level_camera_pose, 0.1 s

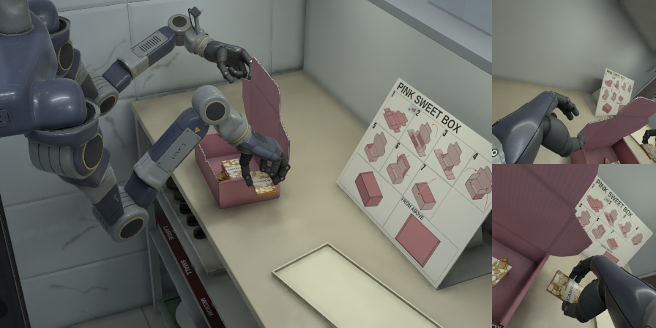R 34 868 1302, 0 100 0, 97 0 23, 42, tips 15 17 124, 23 74 125, 7 74 125, -10 43 56, -22 42 51. L -18 803 1692, 29 42 -86, -95 0 -32, 36, tips 15 -21 124, 23 -72 125, 6 -72 125, -10 -40 67, -22 -39 59. Base. Camera 984, 0 54 84, 100 0 0
R509717576500600500597500523042t500500500i500500500m500500500r500500500l500500500 L496701673529542414405500468036t500500500i500500500m500500500r500500500l500500500 B500500500

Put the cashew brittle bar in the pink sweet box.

R502717587500600500596501529027t501510498i500495499m500495499 Li500501501l501500500
